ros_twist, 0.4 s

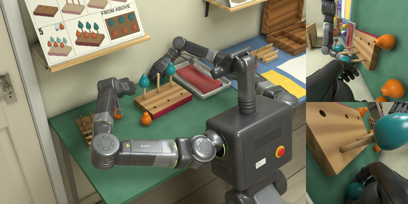R 736 -48 23, 38 9 -92, -31 95 -3, 40, tips 16 15 124, 21 68 125, 4 72 126, -13 66 122, -28 90 109. L 599 250 130, 68 -5 -73, 11 99 3, 59, tips 15 -10 124, 21 -84 125, 4 -84 125, -13 -84 121, -27 -87 109. Base. Camera -518 825 1083, 65 -43 -62, -55 -83 0

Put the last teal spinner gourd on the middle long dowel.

right_twist: {linear: {x: 0.000, y: 0.000, z: 0.011}, angular: {x: 0.00, y: 0.00, z: 0.00}}
right_gripper: {position: 0.026}
right_thumb: {thumb_x: 0.000, thumb_y: 0.003, thumb_z: 0.000}
right_index: {index_x: 0.000, index_y: 0.003, index_z: -0.001}
right_middle: {middle_x: 0.000, middle_y: 0.000, middle_z: 0.000}
right_ring: {ring_x: 0.000, ring_y: 0.000, ring_z: 0.000}
right_little: {little_x: 0.000, little_y: 0.000, little_z: 0.000}
left_twist: {linear: {x: 0.000, y: 0.000, z: 0.000}, angular: {x: 0.00, y: 0.00, z: 0.00}}
left_gripper: {position: 0.059}
left_thumb: {thumb_x: 0.000, thumb_y: 0.000, thumb_z: 0.000}
left_index: {index_x: 0.000, index_y: 0.000, index_z: 0.000}
left_middle: {middle_x: 0.000, middle_y: 0.000, middle_z: 0.000}
left_ring: {ring_x: 0.000, ring_y: 0.000, ring_z: 0.000}
left_little: {little_x: 0.000, little_y: 0.000, little_z: 0.000}
cmd_vel: {linear: {x: 0.000, y: 0.000}, angular: {z: 0.000}}
